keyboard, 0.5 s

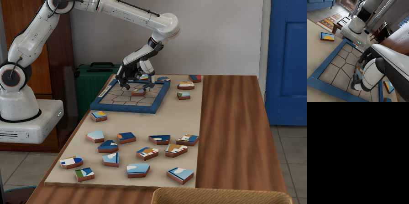R -88 638 1750, 0 100 -1, -97 0 24, 31, tips 23 30 158, 23 103 160, 9 62 105, -14 57 94, -31 55 85. Base. Camera 697, -1 37 93, 100 3 0

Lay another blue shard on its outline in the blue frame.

> a46 r7 s130 q16
